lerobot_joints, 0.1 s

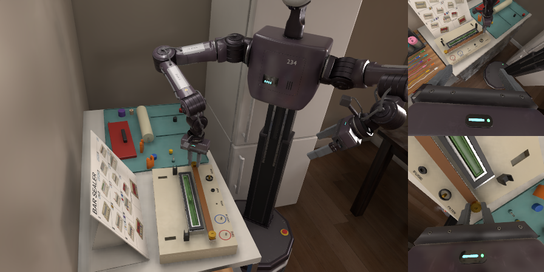R joints 76 56 -97 112 -76 -15 137, 398 -225 976, 0 0 -100, 15 -99 0, 24. L joints 138 66 -126 103 -63 54 49, 469 218 1288, -2 -67 -74, -100 3 0, 110. Torso joints 877. Base. Camera 1320 236 1830, -75 -34 -57, -46 89 6
{"right_j1.pos": 76.0, "right_j2.pos": 55.7, "right_j3.pos": -96.6, "right_j4.pos": 112.5, "right_j5.pos": -75.9, "right_j6.pos": -14.7, "right_j7.pos": 136.6, "right_grip.pos": 22, "left_j1.pos": 138.1, "left_j2.pos": 65.8, "left_j3.pos": -126.0, "left_j4.pos": 102.6, "left_j5.pos": -62.7, "left_j6.pos": 53.5, "left_j7.pos": 48.5, "left_grip.pos": 100, "t1.pos": 877.4, "forward.pos": 0.0, "left.pos": 0.0, "turn_left.pos": 0.0}

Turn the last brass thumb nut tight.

{"right_j1.pos": 75.9, "right_j2.pos": 55.6, "right_j3.pos": -96.5, "right_j4.pos": 112.6, "right_j5.pos": -76.0, "right_j6.pos": -14.6, "right_j7.pos": 137.6, "right_grip.pos": 36, "left_j1.pos": 138.1, "left_j2.pos": 65.8, "left_j3.pos": -126.1, "left_j4.pos": 102.5, "left_j5.pos": -62.7, "left_j6.pos": 53.6, "left_j7.pos": 48.5, "left_grip.pos": 100, "t1.pos": 877.4, "forward.pos": 0.1, "left.pos": 0.1, "turn_left.pos": 0.0}
